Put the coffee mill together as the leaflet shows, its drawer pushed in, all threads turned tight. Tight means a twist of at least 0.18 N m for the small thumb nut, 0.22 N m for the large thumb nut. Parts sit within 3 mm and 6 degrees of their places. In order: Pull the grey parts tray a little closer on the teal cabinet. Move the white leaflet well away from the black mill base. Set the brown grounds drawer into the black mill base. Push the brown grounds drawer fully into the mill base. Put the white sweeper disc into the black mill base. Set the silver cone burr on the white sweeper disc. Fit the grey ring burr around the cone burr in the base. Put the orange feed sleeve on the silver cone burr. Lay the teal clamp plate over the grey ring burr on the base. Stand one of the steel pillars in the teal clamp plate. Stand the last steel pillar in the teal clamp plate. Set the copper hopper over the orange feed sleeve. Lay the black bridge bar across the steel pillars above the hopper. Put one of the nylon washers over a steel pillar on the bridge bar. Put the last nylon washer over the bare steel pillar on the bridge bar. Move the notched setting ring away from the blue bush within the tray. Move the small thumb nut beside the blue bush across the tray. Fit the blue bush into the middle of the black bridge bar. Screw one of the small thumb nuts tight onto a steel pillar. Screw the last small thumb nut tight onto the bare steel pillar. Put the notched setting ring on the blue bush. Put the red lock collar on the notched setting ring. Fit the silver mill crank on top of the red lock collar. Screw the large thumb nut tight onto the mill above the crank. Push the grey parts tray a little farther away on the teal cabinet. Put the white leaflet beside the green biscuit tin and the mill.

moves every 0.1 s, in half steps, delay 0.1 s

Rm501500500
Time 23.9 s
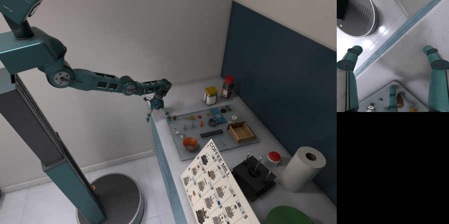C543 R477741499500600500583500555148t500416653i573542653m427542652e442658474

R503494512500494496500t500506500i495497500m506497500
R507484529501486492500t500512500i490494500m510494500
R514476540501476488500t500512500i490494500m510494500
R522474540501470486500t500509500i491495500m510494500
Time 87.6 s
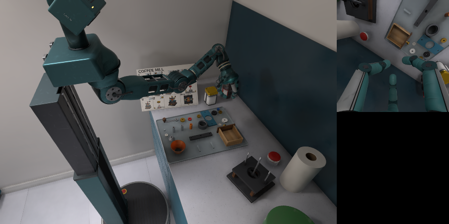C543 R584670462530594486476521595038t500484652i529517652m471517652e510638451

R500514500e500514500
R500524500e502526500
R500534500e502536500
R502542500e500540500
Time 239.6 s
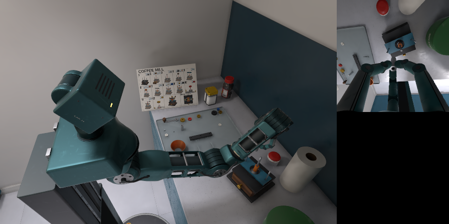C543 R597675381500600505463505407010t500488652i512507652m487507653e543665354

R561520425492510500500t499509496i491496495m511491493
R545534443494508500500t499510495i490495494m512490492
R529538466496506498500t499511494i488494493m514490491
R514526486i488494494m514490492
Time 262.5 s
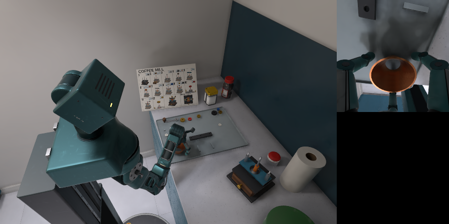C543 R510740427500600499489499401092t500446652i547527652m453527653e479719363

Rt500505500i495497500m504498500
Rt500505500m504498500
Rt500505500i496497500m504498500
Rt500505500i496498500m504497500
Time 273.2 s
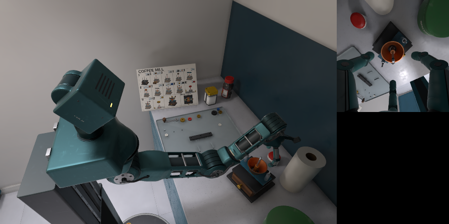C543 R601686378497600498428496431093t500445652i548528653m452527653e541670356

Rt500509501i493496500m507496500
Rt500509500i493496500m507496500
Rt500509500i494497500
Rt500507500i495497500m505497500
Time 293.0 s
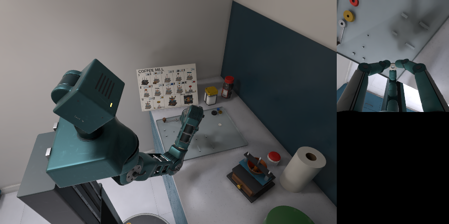C543 R527712434500600508523508403014t500485652i513507652m486508652e500704379

R583466445504518500500
R583468445504518500500
R583468443504518500500
R583466443504518500500
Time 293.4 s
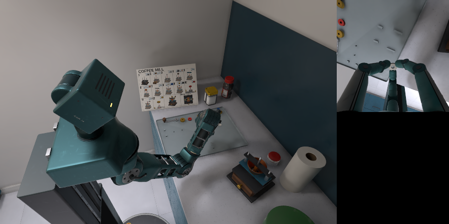C543 R545705422501599512509512401014t500485652i513507652m486508652e512700373

R583466443502518500500
R581466441500518500500
R579464439500516500500
R577464437500516500500
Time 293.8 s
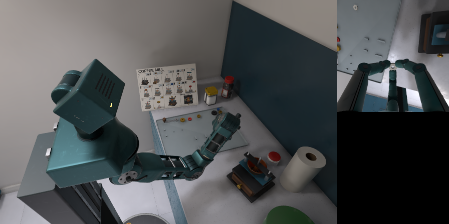C543 R563697409502599514496514401014t500485652i513507652m486508652e523693366

R575464435498516500500
R575464433496516500500
R573466433496514502500
R571468431494514502500
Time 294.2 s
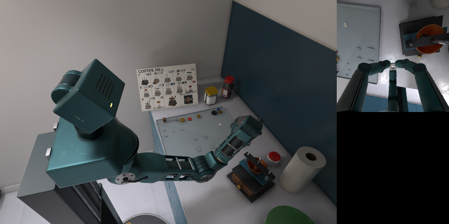C543 R580689395502599512484512402014t500485652i513507652m486508652e533683358

R571472427492516500500
R573480427492516500500
R573496427492514502500
R571516427490514502500
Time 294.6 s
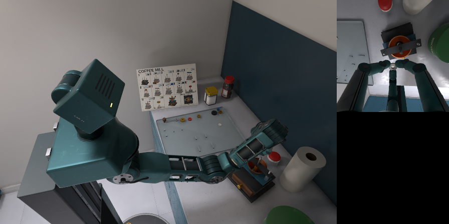C543 R596684379501600507473507404014t500485652i513507652m486508652e541671350

R559532439492512502500
R539540461494508500500i487491492
R522534480496504500500i487491492
R508518492i487491492
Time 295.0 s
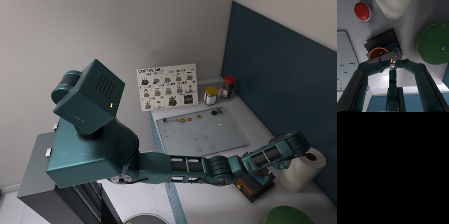C543 R609689366499600502464501407014t500485652i513507652m486508652e545663344

R502504498498502498500i487491492
Ri487491492
Ri487491492
Ri487491492
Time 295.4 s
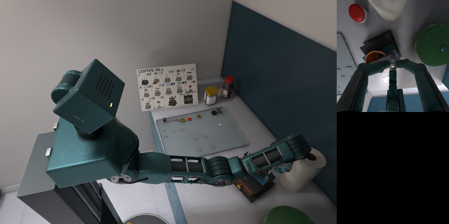C543 R610692365500600500463500407014t500485652i513507652m486508652e545664344

Ri487491492
Ri487491492
Ri487491492
R498508502i487491492
R498522502i487491492
R498530502i487491492
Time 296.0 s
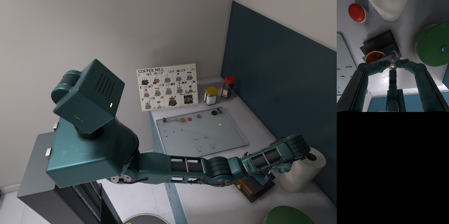C543 R609693365500600500463500407014t500485652i513507652m486508652e545664344

R500528502i487491492
R500522500i487491492
R500518500i487491492
R500514500i487491492
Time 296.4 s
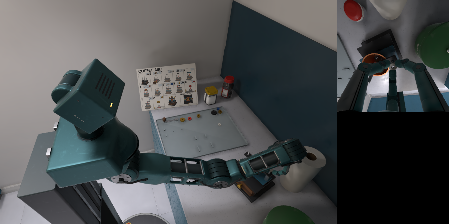C543 R609699365499600500463500407014t500485652i513507652m486508652e543668344

R500514500i487491492
R500514500i487491492
R500514500i487491492
R500512500i487491492
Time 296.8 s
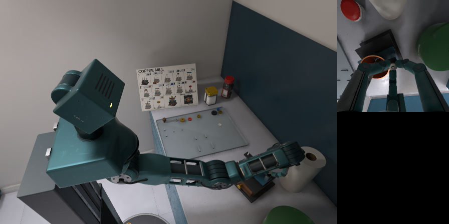C543 R609702365500600500463500407014t500485652i513507652m486508652e543670344

Ri487491492m512492493
Ri488491493
Ri488491493
Ri488491493
Ri488491493
Rt500507497i491493495m509494495
Rt500502499i497498498m503498498
Rt500499500i501500500m499500500
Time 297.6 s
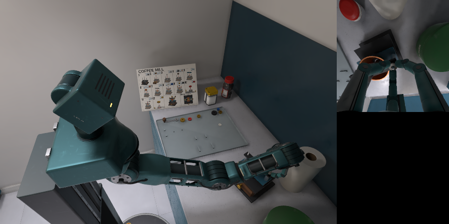C543 R609703365500600500463500407014t500485652i513507652m486508652e542670344

Rt500499500i501501500m499501500
Rt500498500i501501500m498501500
Rt500497500i501501500m498501500
Rt500495500i503502499m496502500
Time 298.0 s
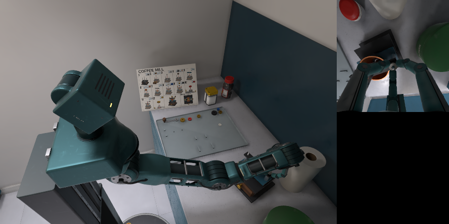C543 R609703365500600500463500407017t500483652i515509652m485509652e542670344

Rt500495500m496502500
Rt500497500i502501500m496502501
Ri502501500
Ri501501501
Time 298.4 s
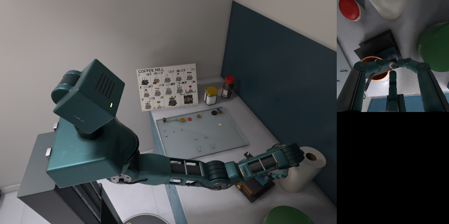C543 R609703365499600500463500407025t500478652i518510652m482511652e542671344

hold
Rt500499501i501501501
hold
R500496500
R500478500
R500458500
R500444500
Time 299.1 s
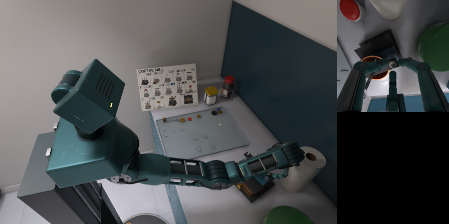C543 R609701365500600500463500407028t500477653i519511653m481511652e543670344

R500438500
R500446500
R498460500
R500480500
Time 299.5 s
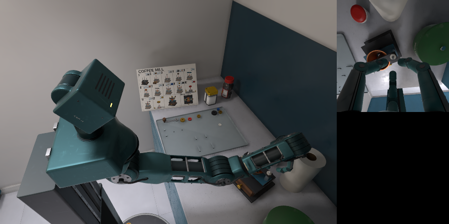C543 R609689365500600500463500407028t500477653i519511653m481511652e545662344

R500494500
hold
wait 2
Rt500491503i508505503m492504503
Rt500472505i525515505m475514505
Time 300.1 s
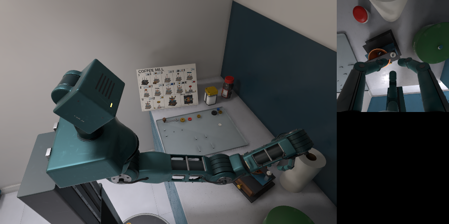C543 R609686365500600500463500407028t500477653i519511653m481511652e546661344

Rt500452503i542524503m459524503
Rt500449497i545526497m456525498
Rt500467495i532519494m467519495
Rt500482495
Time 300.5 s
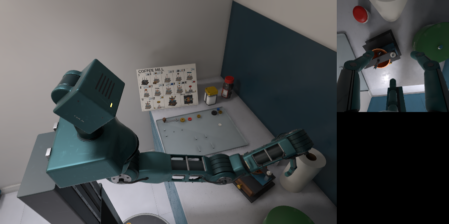C543 R609686365500600500463500407114t500432657i556532658m444532657e546661344

hold
Rm498501499
hold
Rt500501500
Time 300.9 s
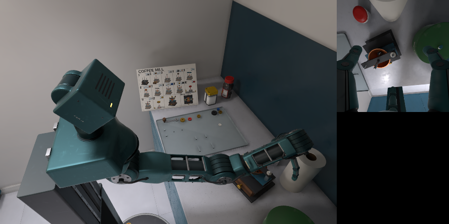C543 R609686365500600500463500407148t500415652i572542652m427542653e546661344

R496498496502500500500t500507500i497498500m502499499
R478488480508506494500t500512500i492496500m507496499
R457476461514514488500t500512500i489494500m510494500
R439468445518518486500t500510500i490494500m510494500
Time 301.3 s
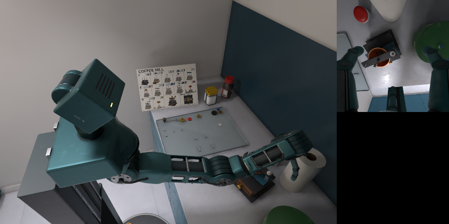C543 R608685364502600503462503408143t500421652i569540653m430540652e545664343

R427464435522522484500t500507500i490494500m511494500
R421462433524522484500t500505500i490494500m510494500
R421462433522522484500t500505500i490494500m510494500
R421462435520522486500t500505500i490494500m511494500
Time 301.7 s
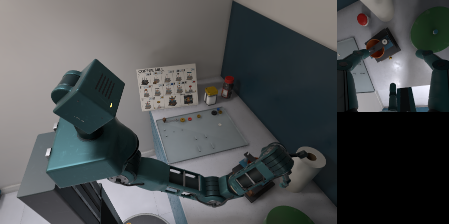C543 R593677351517597517450523417115t500432652i556532653m443533652e538680330

R423462439518522488500t500507500i490494500m510494500
R435466449514518492500t500508500i490494500m510494500
R449474463508512494500t500509500i490494498m510494498
R472486482504506498500t500509500i490494493m510494494
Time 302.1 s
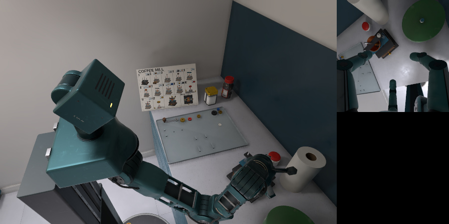C543 R578669338530592525441539429092t500440652i544526653m455526652e532686317

R492496496t500509500i490494489m510494490
Rt500509500i489494486m511494486
Rt500512494i490494490m510494489
Rt500512490i490495495m510494494
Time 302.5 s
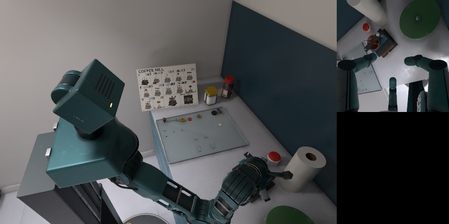C543 R574667336532591526439541432063t500451652i531518642m469518643e531686314

Rt500511487i492495498m508495498
Rt500512489i495497499m505497499
Rt500510494m503498500 B500500501
Rt500508497i499499500 B500500505
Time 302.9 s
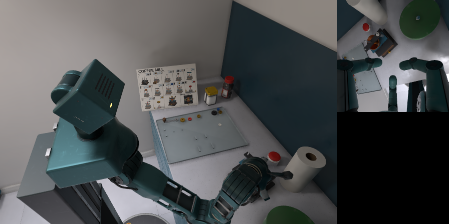C543 R574667336532591526439541432038t500467639i521512636m479512636e531686314

Rt500505499 B499500512
R500500500t500504499 B498500520
Rt500499500i497499499m503499499 B498500527
R498500502t500502500i499500500m501500500 B498500533
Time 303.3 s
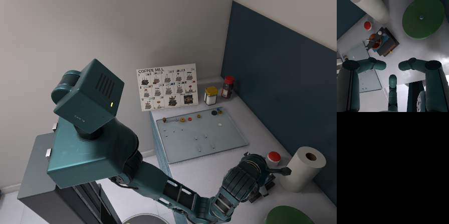C543 R574667340531591527442541430030t500475636i520511636m480511636e531686317

B497500539
B497500544
R500500502 B496500550
B496500555
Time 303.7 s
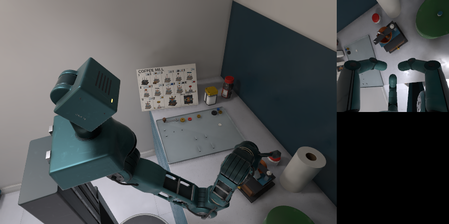C543 R571667355528591530450541423027t500477636i519511636m481511636e531686327

B496500560
B495500565
B494500569
B495500573
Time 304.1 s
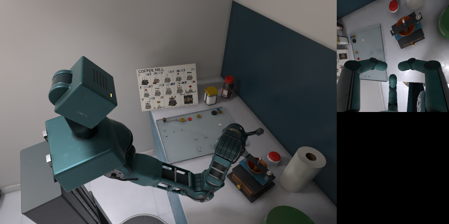C543 R563667377522591535465541416027t500477636i519511636m481511636e529686342

B495500576
R499500502 B494500578
B494500580
B494500583
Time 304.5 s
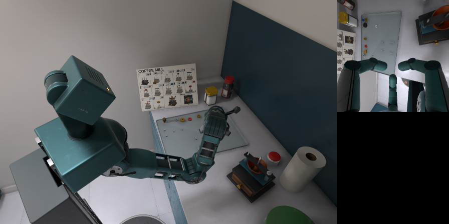C543 R548667402513591539485541410027t500477636i519511636m481511636e522686361

B493499585
B493500585
R499498499500498500500 B494500585
B494499585
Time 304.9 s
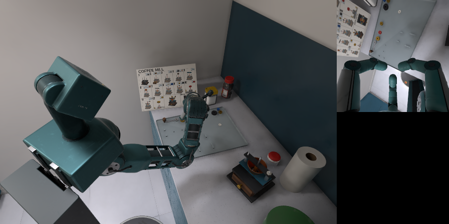C543 R525667426503591541508541409027t500477636i519511636m481511636e510686379

B494499584
B494499582
R500500500 B494500580
B494500577
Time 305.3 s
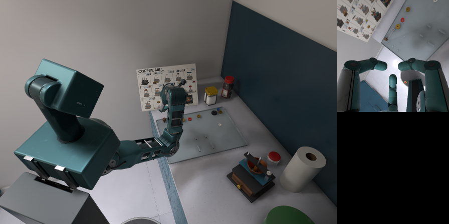C543 R496667442492591540531540414027t500477636i519511636m481511636e494686393

B494500575
B494500572
B495500568
B496500563
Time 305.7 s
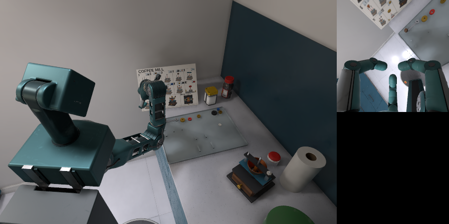C543 R468667451483591537550540423027t500477636i519511636m481511636e477686402

R502500500 B496500558
B496500553
B496500547
B496500542
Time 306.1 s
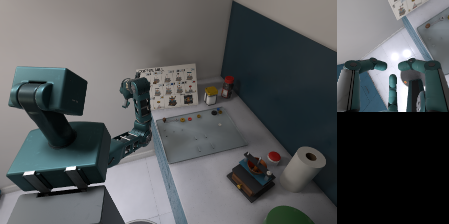C543 R445667453477591534563540434027t500477636i519511636m481511636e463686407

B497500536
R502500500500502500500 B498500530
B498500523
B499500516
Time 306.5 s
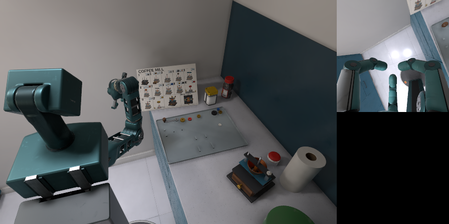C543 R430667451474591531570540441027t500477636i519511636m481511636e453686408

R502500500 B499500510
B500500504
B506500500
B516500499
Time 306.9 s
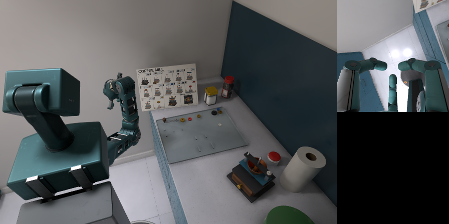C543 R426667451473591530572540443027t500477636i519511636m481511636e450686408

B527500498
B538500498
B547500498
B554500498
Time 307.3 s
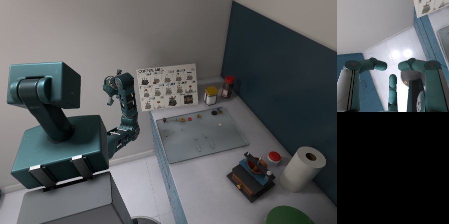C543 R423667461472591531572541443027t500477636i519511636m481511636e447686419

B559500498
B564500499
B566500499
B567500499
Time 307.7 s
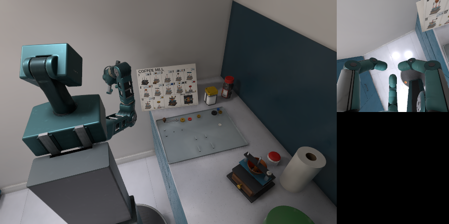C543 R417667486473591531571541443027t500477636i519511636m481511636e440686443

B566500500
B562500500
B557500500
B551500500
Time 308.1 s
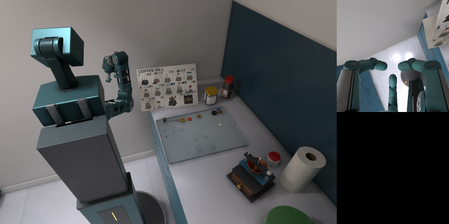C543 R409668514473591530571540443027t500477636i519511636m481511636e433686471

B542500500
B533500500
B523500500
B512500500
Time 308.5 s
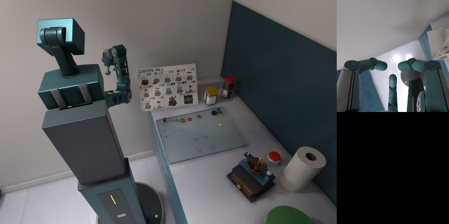C543 R404668533473591530571540443027t500477636i519511636m481511636e428686489

R502496492 B504500498
B501500494
B501500487
B501500478
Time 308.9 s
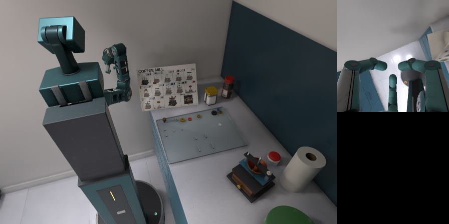C543 R404667535473591531571540442027t500477636i519511636m481511636e428686492

B502500470
B504500463
R502500500 B505499457
B505499450
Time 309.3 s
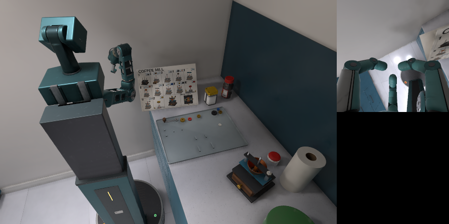C543 R415667536476591533566540436027t500477636i519511636m481511636e435686492

R502500500 B505499444
B506499439
B506499434
R502500500 B506499430
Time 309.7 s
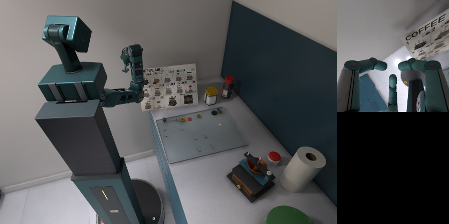C543 R437667536482591537554540426027t500477636i519511636m481511636e449686489

B507499426
B508499422
B508499420
B508499419
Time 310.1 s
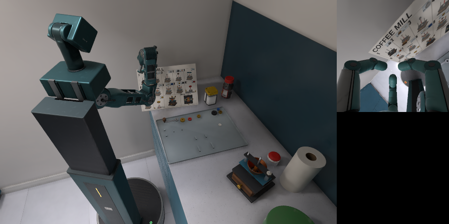C543 R466667530490591540536540416027t500477636i519511636m481511636e467686481

B508499418
B507499417
B507499417
B508499419
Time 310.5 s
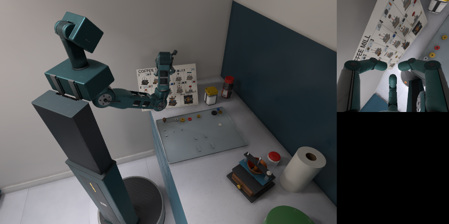C543 R495667516500591541514540410027t500477636i519511636m481511636e484686469

B508499421
B507499423
B506499426
B506499430
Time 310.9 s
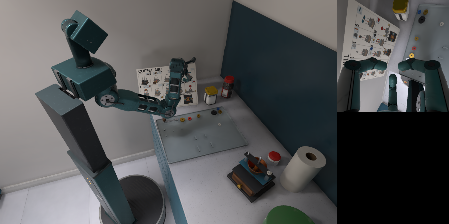C543 R519667496510591540492540409027t500477636i519511636m481511636e497686453

B506499434
B506499439
R499500502 B505499445
B505499451
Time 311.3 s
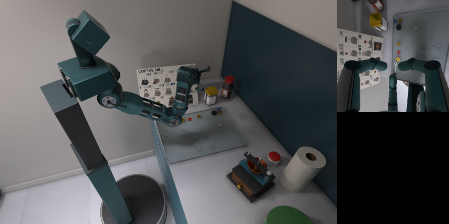C543 R535667475518591537473541413027t500477636i519511636m481511636e504686437

B504499457
B503499464
B502499471
B502499477
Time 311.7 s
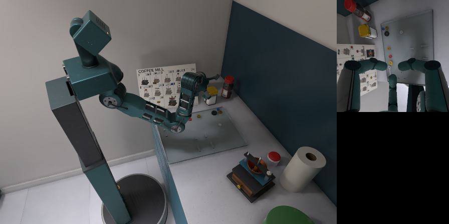C543 R543667460523591534462541417027t500477636i519511636m481511636e508686427

R499500502 B501499485
R499500504 B500499493
hold
hold
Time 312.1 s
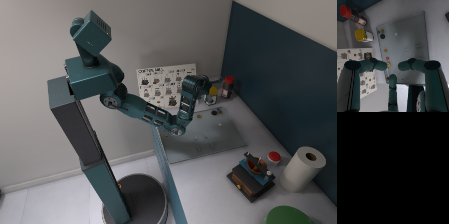C543 R546667455524591533458541419027t500477636i519511636m481511636e508686423

hold
hold
B500500500
R500506500e500506500
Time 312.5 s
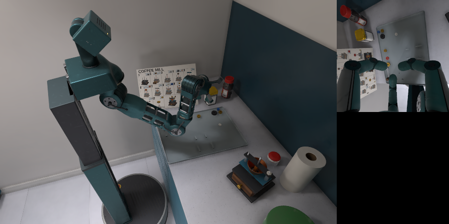C543 R545667455525591533458540419027t500477636i519511636m481511636e508686423

R500522500e500522500
R500538500e500538500
R500546500e498546500
R500546500e498544500
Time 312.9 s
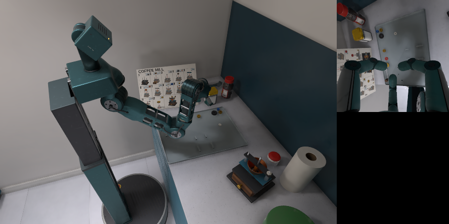C543 R545673454525591533458540419027t500477636i519511636m481511636e508691423

R500538500e502538500
R500524500e504524499
hold
hold
